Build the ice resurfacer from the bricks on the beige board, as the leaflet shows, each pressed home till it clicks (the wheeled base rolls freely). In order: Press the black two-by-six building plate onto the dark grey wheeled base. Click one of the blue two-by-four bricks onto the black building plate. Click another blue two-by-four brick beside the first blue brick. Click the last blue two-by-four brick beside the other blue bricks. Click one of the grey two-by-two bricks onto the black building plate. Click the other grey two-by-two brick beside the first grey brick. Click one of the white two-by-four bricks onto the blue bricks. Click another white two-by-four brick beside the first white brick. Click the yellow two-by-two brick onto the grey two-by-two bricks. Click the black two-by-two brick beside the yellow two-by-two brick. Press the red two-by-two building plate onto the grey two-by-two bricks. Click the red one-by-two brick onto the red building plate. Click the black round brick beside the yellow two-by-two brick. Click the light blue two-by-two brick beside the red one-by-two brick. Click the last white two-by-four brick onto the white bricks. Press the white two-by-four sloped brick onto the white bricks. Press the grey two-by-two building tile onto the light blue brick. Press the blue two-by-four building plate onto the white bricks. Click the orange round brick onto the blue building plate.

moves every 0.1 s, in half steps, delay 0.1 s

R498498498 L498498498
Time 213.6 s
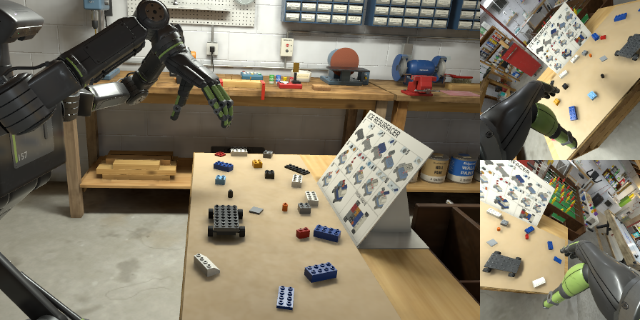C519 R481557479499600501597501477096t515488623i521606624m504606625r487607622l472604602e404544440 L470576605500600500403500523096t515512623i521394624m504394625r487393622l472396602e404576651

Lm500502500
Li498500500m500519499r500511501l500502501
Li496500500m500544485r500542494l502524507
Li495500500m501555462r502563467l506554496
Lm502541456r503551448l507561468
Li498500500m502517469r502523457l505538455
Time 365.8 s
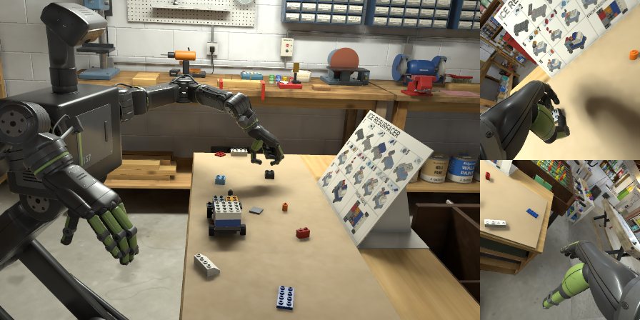C519 R446593407500600501597501475096t515488623i521606624m504606625r487607622l472604602e353574401 L528623591499600500400499500015t517474606i517433608m506456574r490460566l478461559e450573648

L513524537
L506520517
L503510506
L500502502
hold
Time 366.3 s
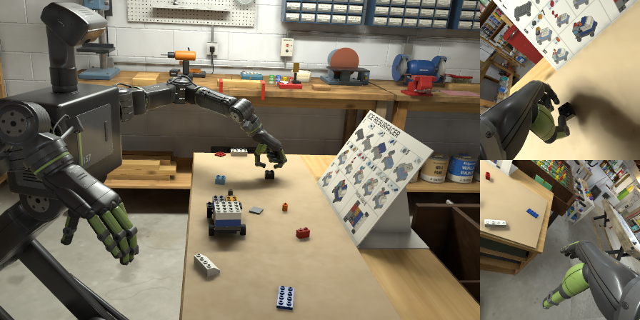C519 R446593407500600501597501475096t515488623i521606624m504606625r487607622l472604602e353574401 L531629600500600500400500501015t517474606i517433608m506456574r490460566l478461560e447574650

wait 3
L500498498
hold
L500500498
hold
hold
L500498500
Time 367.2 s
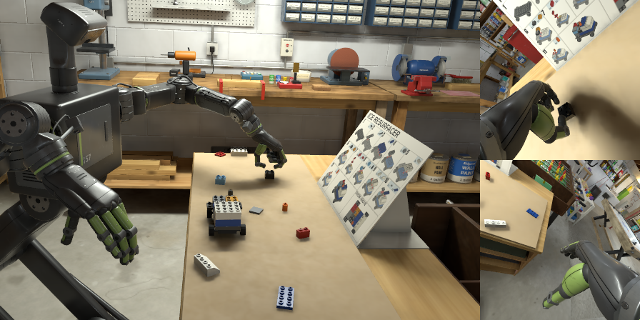C519 R446593407500600501597501475096t515488623i521606624m504606625r487607622l472604602e353574401 L531629600500600500400500501015t517474606i517433608m506456574r490460566l478461560e447574650

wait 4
L502510500500504500500
L502520500502506500500
L500518500
L500510500500502500500
hold
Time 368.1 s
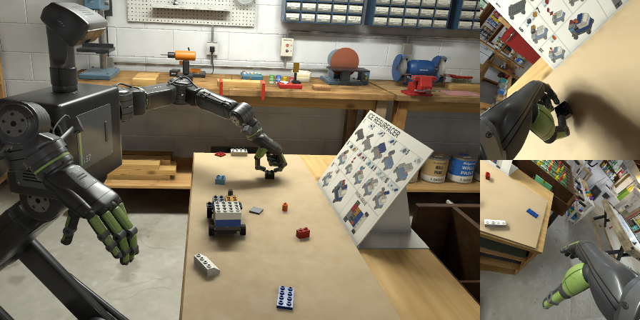C519 R446593407500600501597501475096t515488623i521606624m504606625r487607622l472604602e353574401 L531632600500600500400500504015t517474606i517433608m506456574r490460566l478461560e448575650

hold
Li500500499
hold
Lt501495500i501505499
Li501505500
Lt500496500
Lt500498500i500504500
Lt500502500i499500500
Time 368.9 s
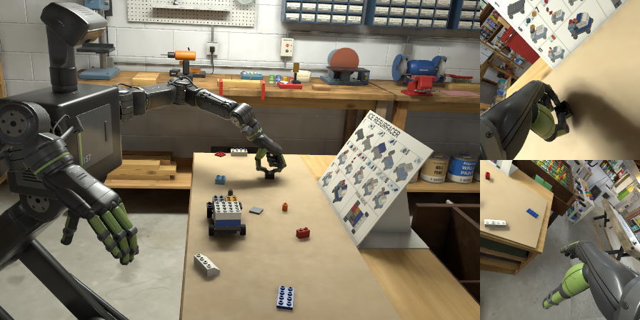C519 R446593407500600501597501475096t515488623i521606624m504606625r487607622l472604602e353574401 L531633600500600500400500504008t518470606i518437608m506456574r490460566l478461560e448575650

Lt500500499i500503499
Lt500497498i501505497m500500497r500500497l501500497
Lt500493497i501508496
Lm500500497r500500497
Lt501493497i502509497m500500497r500500497l501499497
